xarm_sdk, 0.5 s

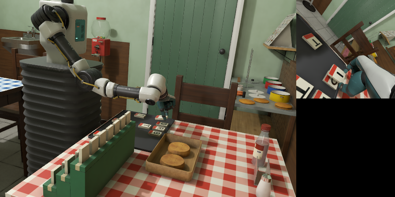R 575 -12 55, 24 9 -97, -3 100 8, 18, tips 15 23 124, 16 68 125, 6 44 66, -10 40 59, -21 40 53. Base. Camera 853 -1178 498, -29 91 -29, 94 33 7
arm.set_servo_cartesian([575.5, -12.0, 55.0, 175.1, 13.9, -179.3])
arm.set_gripper_position(161)
arm.move_thumb(14.9, 22.7, 124.2)
arm.move_index(16.0, 68.2, 125.5)
arm.move_middle(6.5, 43.7, 66.4)
arm.move_ring(-9.9, 40.2, 59.2)
arm.move_little(-21.4, 40.2, 53.4)
base.move(0.0, 0.0, 0.0)

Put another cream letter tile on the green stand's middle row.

arm.set_servo_cartesian([529.1, -125.9, 93.1, 168.7, 31.3, -179.1])
arm.set_gripper_position(27)
arm.move_thumb(16.8, 39.8, 120.3)
arm.move_index(17.8, 52.3, 120.8)
arm.move_middle(6.5, 44.2, 63.1)
arm.move_ring(-9.9, 41.3, 57.1)
arm.move_little(-21.5, 41.4, 51.1)
base.move(-0.1, 0.0, 0.0)
